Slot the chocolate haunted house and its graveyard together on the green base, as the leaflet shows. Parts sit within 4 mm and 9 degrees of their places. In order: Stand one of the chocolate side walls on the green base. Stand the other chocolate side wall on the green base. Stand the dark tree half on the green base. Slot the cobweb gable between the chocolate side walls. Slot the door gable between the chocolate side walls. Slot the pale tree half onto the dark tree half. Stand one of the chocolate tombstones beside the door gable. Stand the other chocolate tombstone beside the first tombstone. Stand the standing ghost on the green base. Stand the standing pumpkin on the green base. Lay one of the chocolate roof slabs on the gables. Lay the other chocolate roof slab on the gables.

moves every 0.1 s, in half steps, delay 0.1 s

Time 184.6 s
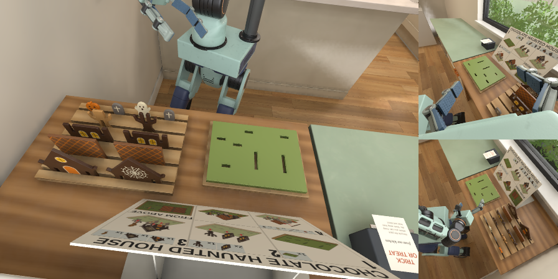C555 R490569375562548438449464422138e504487463

hold
R500502500502500501500
R504510501507496503500
R505524504517490506500
R505538508528484510500
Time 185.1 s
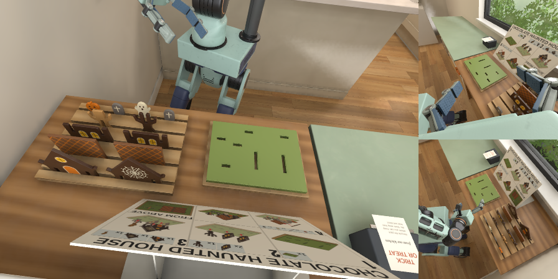C555 R491571376563551441451467419138e504487463

R503550510539480517500
R496558511547478524500
R484562509551476534500
R470558501552478543500
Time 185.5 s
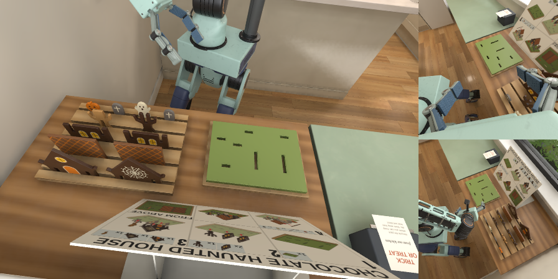C555 R490582378560574470468489406138e502486454

R458552487550480550500
R450540469541482556500
R447528446531482561500
R451516424520484561500e500514432
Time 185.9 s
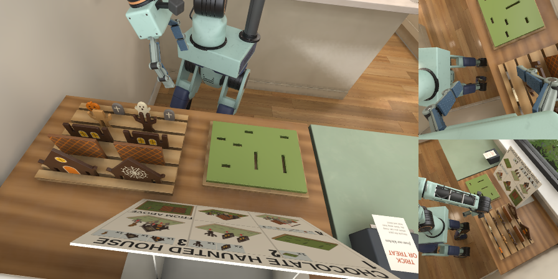C555 R480592373528596508482513403138e500487438

R460506406508486559500e500516436
R471498395498486552500e505516442
R488492393490488545500e508514450
R502490403487490536500e508514460
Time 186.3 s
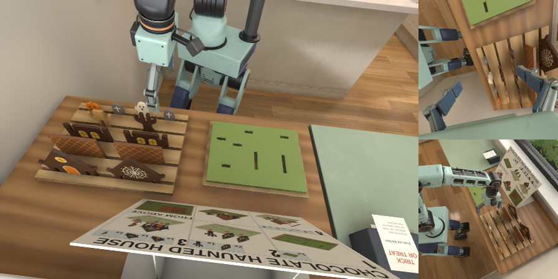C555 R472593352487598514486512402138e500491423

R507488417486492527500e507512469
R510490440487494519500e507508481
R506494466491496512500e505502491
R503498486
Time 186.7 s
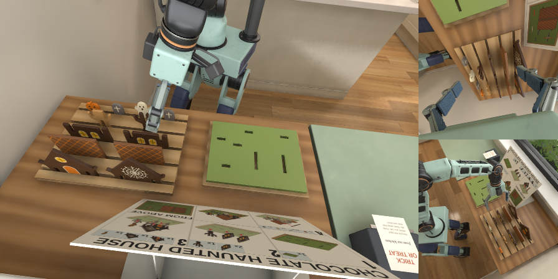C555 R474590336468595505490501401138e502494415

hold
hold
hold
R489526502498500499460
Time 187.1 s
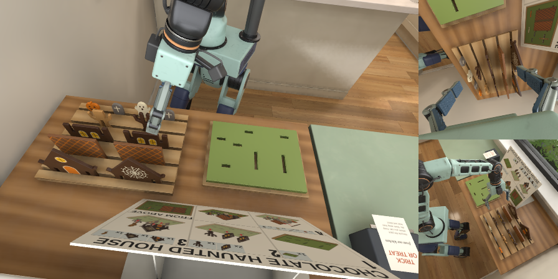C555 R474590335467594504490500400138e502494414

R477552500498500499460
R473562498499500502460
R475560499499500502460
R478552501498500499460
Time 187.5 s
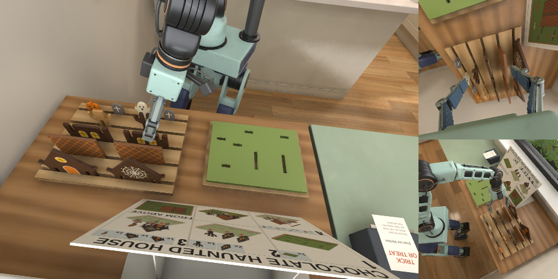C555 R469603335467594503490500400100e500496410

R480542501498500499460
R489524502500500500460
R497508501500500500460
R500500500497500501473
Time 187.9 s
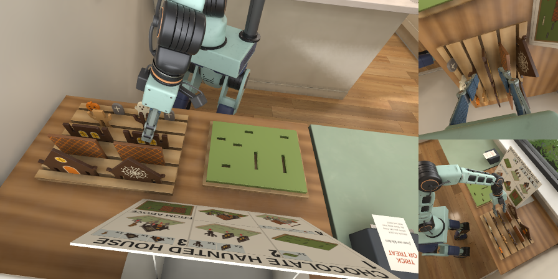C555 R466609335467594503490500400050e499498407

hold
R501498498500500500500
hold
hold
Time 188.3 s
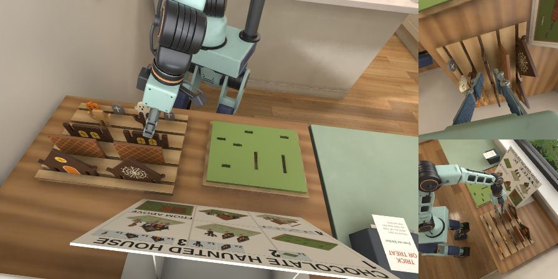C555 R466609335467594502490499400030e500497407

R487536501
R476570502
R478562501
R491530501
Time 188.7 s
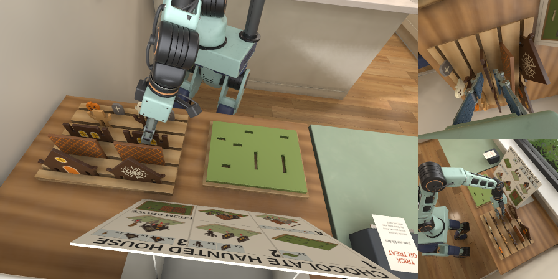C555 R463619335467594503490499400030e498501402

R497510503
hold
hold
R503500499500500500470
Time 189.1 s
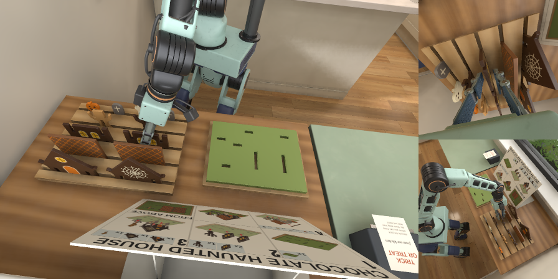C555 R462620335467594502490499400030e498501402

hold
R500500500
hold
hold
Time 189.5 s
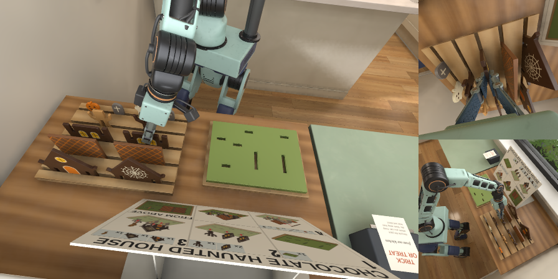C555 R462621335467594502490499400007e498501402

hold
hold
hold
R500474500
R505452498500498500500
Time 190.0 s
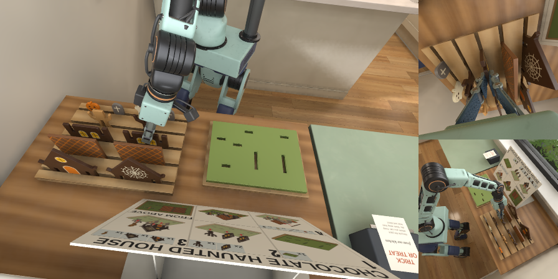C555 R462620335467594502490499400007e498501402

R531450497500484500500
R557462496500470500500
R576474492502464501500
R584484491502462501500
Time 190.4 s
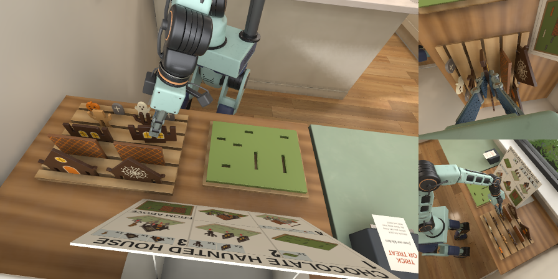C555 R471610334467594497506498400007e500497408

R587492490500462500500
R588492492501464498500
R590494493501464498500
R591496491501462498500
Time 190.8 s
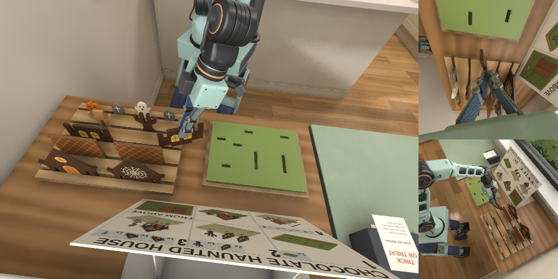C555 R493608332469594487537499407007e506494413

R589498490501464498500
R591498491501462498500
R591498491500462500500
R589498490500464500500
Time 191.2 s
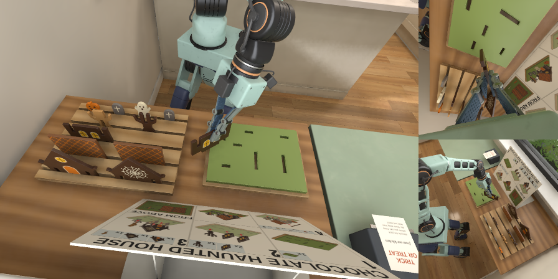C555 R513608329474594479562500422007e510494414

R589500490501464498500
R588502492501464498500
R591502491501462498500e509508488
R591502491501462498500e508510484
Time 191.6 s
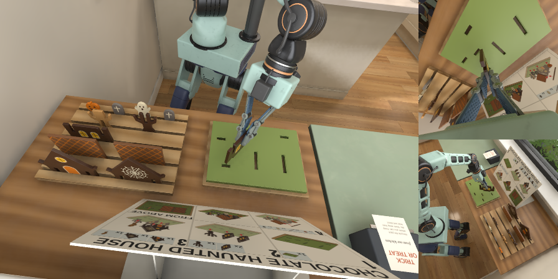C555 R531608328480594474579500439007e512495413

R591504491501462498500e511510483
R589504490498462499500
R584510493498464499500
R577514493501464498500
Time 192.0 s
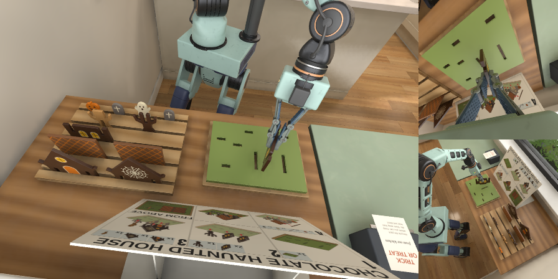C555 R553609325489594469594500467007e516498408

R560518494501462498500
R536518496499466497500
R515512499499478497500
hold
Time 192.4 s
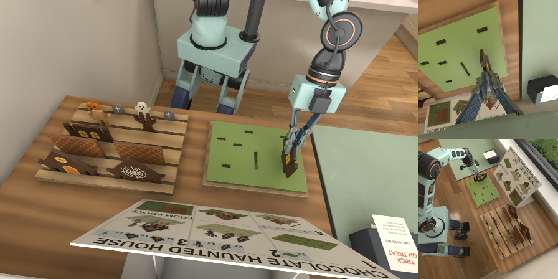C555 R562613324497595468599500489007e517500404

hold
hold
R500502500
R500506500500502500500
R501510498
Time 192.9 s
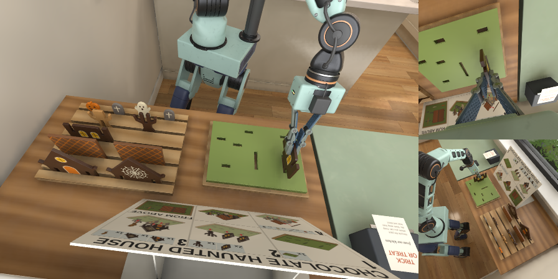C555 R562613324498595467600499491007e516500404

R501512498
R500512500
R501510503
R502510501
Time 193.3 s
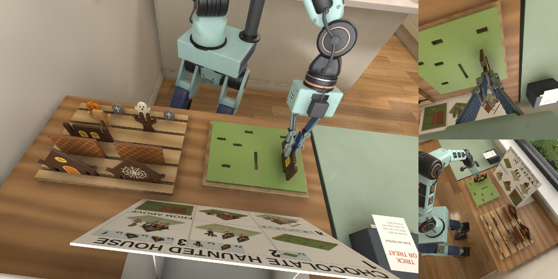C555 R562616324497595467600499490007e517501403

R500512500499500502500
R500500500500500500500
hold
hold
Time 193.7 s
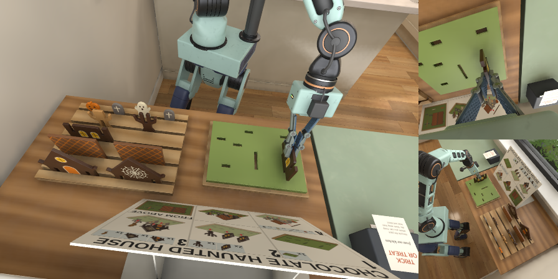C555 R563616324497594467600499490007e518501403

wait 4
R500500500
R503502499
R504502500
hold
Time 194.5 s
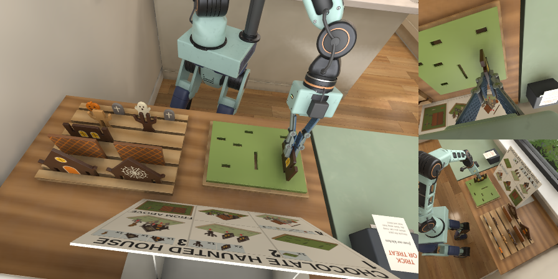C555 R563616324497594467600499490007e518501403

R500500500
R496500500
R493500502
R493500502
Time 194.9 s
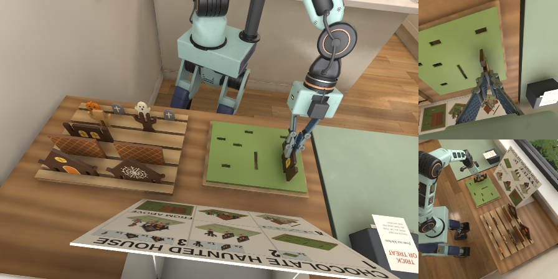C555 R563617324497594467600499490007e518501403

R491500501
hold
R494504500
R496508500
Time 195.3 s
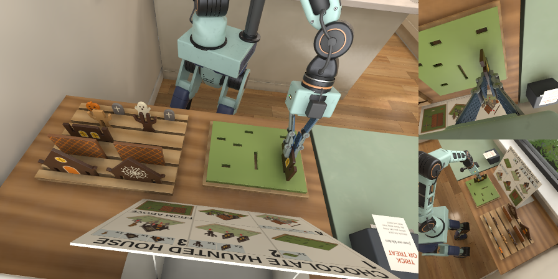C555 R562616324499594467600498490007e517501403

R498512499
R500514500
R500510500
hold
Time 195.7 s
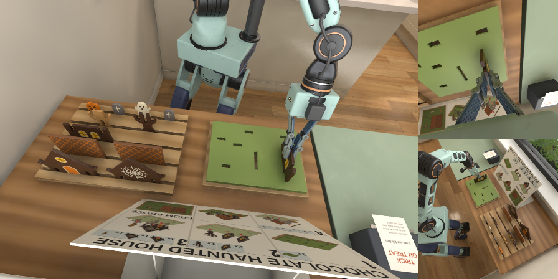C555 R562619324498594467600499490007e518502402

hold
R497502501501500503523
hold
R503502499
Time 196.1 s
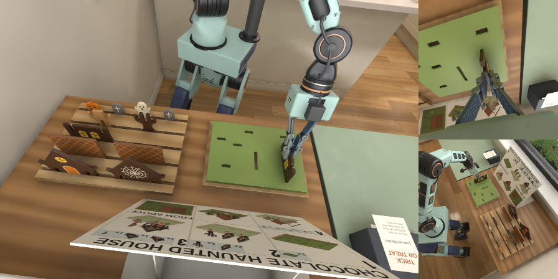C555 R562619324497594467599500490015e519502402

hold
hold
hold
R500494500
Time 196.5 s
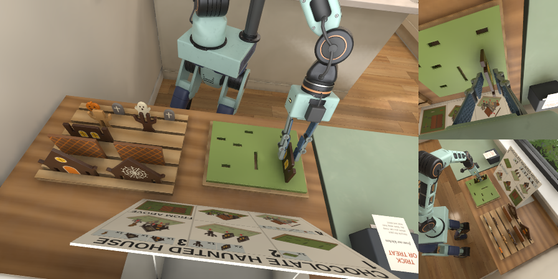C555 R562619324497594467600500490030e519502401

R500474500
R496450500500504500500
R482428502500512500500
R463420503500518500500
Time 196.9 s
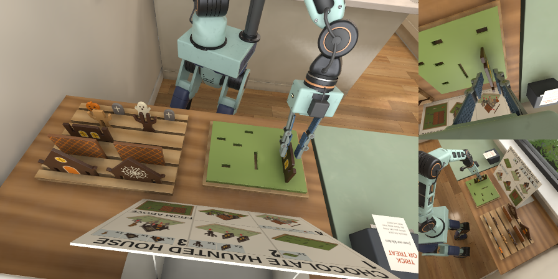C555 R562612324496594467599500488030e517499406

R437428504500524500500
R414444508500528500500
R400462510500530500500
R394474510500532500500
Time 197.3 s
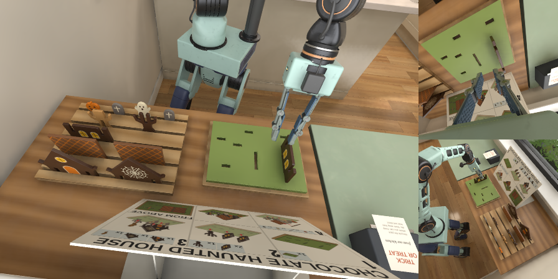C555 R546597326490594468595499469030e511493417

R394486510501532503500
R392494509501534503500
R394498510499534502500
R391500511499536502500
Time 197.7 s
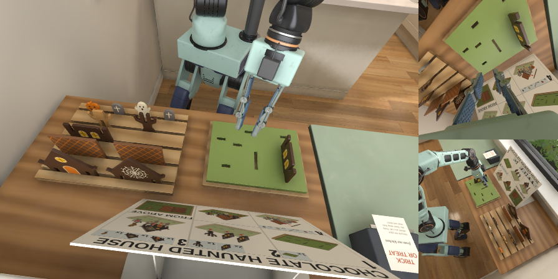C555 R522594328482594471584499446030e507491423

R393502512501536503500
R390506510501538503500
R390508510499538502500
R391510511499536502500
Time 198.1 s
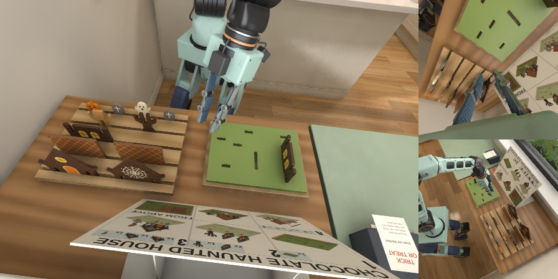C555 R501595330475594476569500428030e505490424

R394510510500534500500
R394512510500536500500
R393512512499536502500
R393514512499534502500
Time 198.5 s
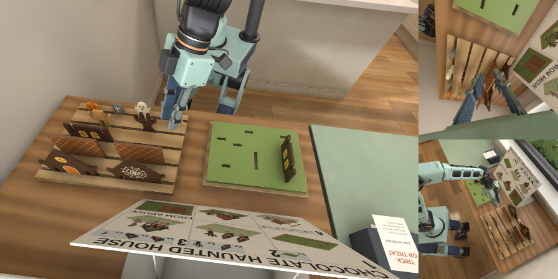C555 R477597333470594484547499412030e501491422

R391514511499534502500
R394516510499534502500
R396518510499532502500
R396520510499530502500e462520469
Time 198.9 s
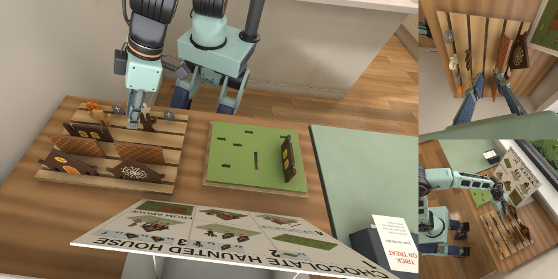C555 R450601336467594493518499402030e494495414

R398522509499530502500e459522468
R407524510499528502500
R429526508499524502500
R454522504499518502500
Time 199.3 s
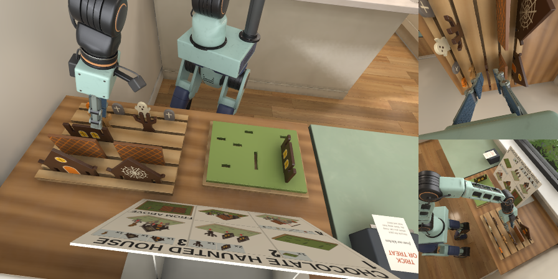C555 R431606338466594500499500400030e487499409

R478512502499510502500
hold
hold
hold
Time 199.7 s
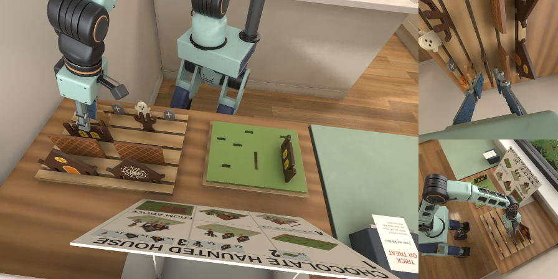C555 R424609339465594503490499401030e484501405

R487536501
R474568505501500503500
R476562506
R489532502
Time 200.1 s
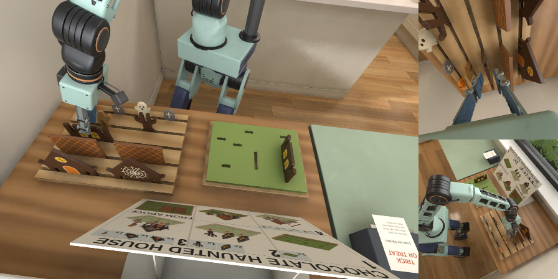C555 R421618340464593504490500401030e482505401

R495510502
hold
hold
R502500501500500500470
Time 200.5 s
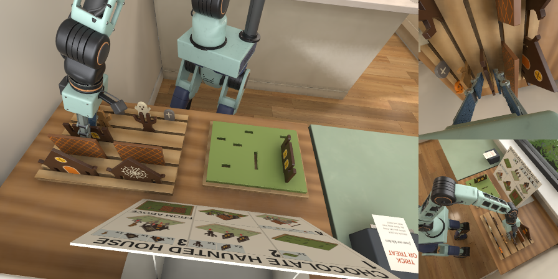C555 R420620340464593503490500400030e481506400

hold
R501500498
hold
hold
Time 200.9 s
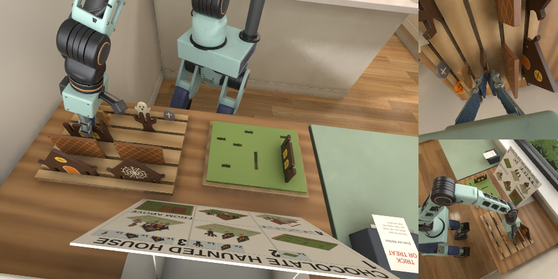C555 R420620340464593503490500401008e482506400

hold
hold
hold
R500474500
R503448499498498499500
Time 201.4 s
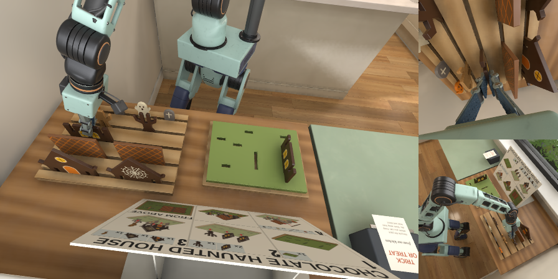C555 R420620340464593503490500400007e482506400

R518426498498488499500
R536420496500476500500
R565430492502470501500
R587444490502468501500
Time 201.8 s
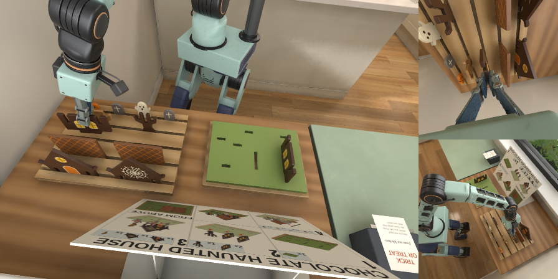C555 R426604339464593498503499400007e488497411

R598464489500466500500
R604474490501466498500
R606482490501466498500
R604488490503466499500
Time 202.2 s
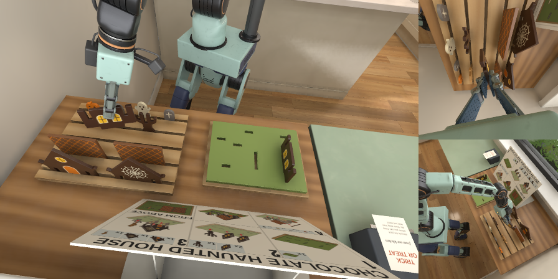C555 R448596337465593489528499404007e496492421

R607494488501464498500
R607498488501464498500
R607500488500464500500
R609500489500464500500
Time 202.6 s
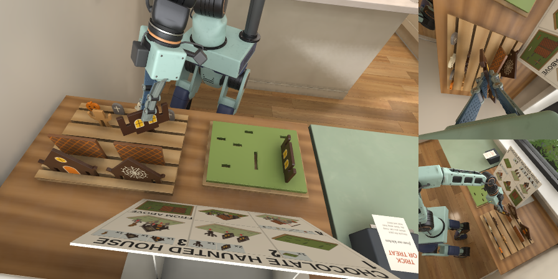C555 R472595334469593480553500415007e501490426

R607504488501466498500
R609506487501464498500
R607510488501464498500
R608510491501464498500
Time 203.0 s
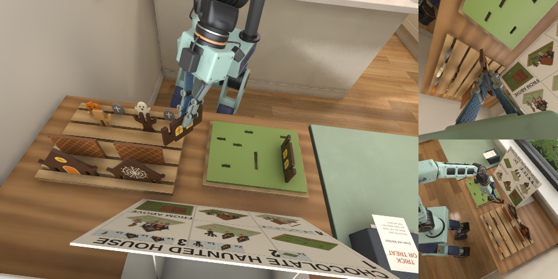C555 R493596331475593474572500430007e503490427

R606514490501464498500
R607518488500464500500
R605522488500464500500
R602528489499466497500
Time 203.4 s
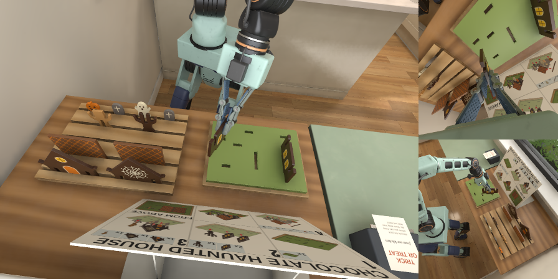C555 R517599329482593468588501453007e507490424

R595540491499466497500
R582550492501468498500e508518456
R555550495501470498500e499518461
R529544498499472497500
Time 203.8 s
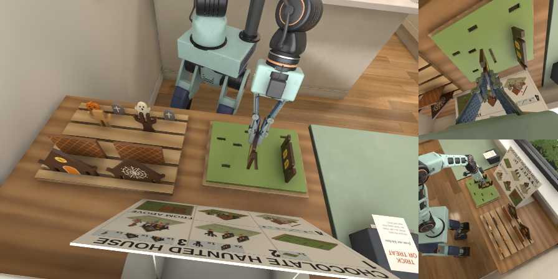C555 R538608327491593465597500477007e510494415

R510526502499482497500
R502508501500494500500
R500500500
hold
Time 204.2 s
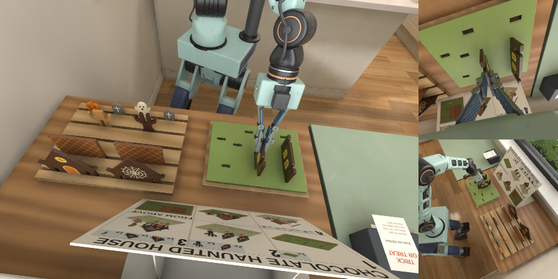C555 R542614326497593464600500490007e509496411

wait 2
R500500500
R500504500
R500508500
R498510499
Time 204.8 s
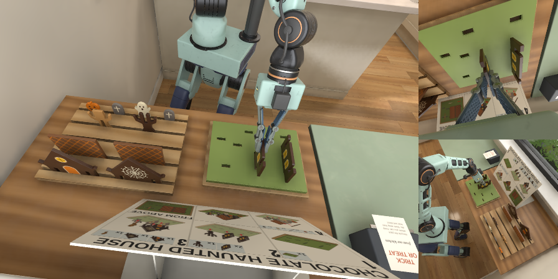C555 R542614326497593464600500490007e509496411

R500510500
R500510500
R500510500
R500510500
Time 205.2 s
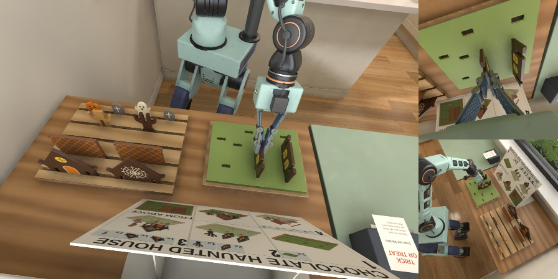C555 R542617326497593464600500490007e510497410

R500512500
R500512500
hold
hold
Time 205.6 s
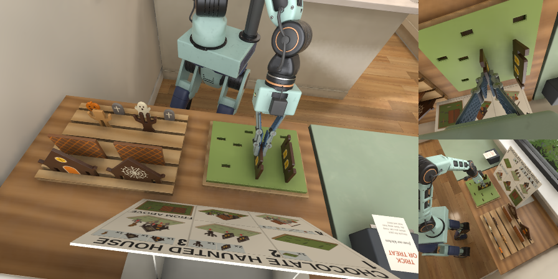C555 R542619326496593464600500490007e510497409

R500500500500500500500
hold
hold
hold
R501500498500500500523
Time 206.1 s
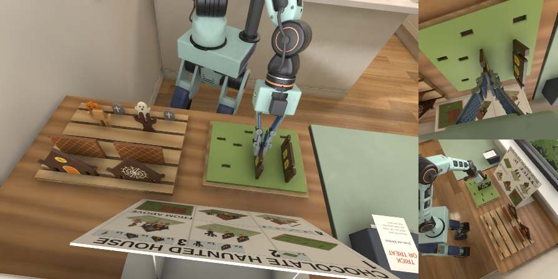C555 R542619326496593464600500490007e510497409

hold
hold
hold
hold
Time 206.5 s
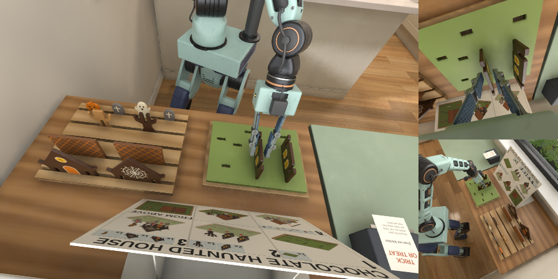C555 R542619326496593464600500490030e511497409

hold
R499498502
R499474502
R497448501500502500500
R486438503500514500500
R472446507503530499500
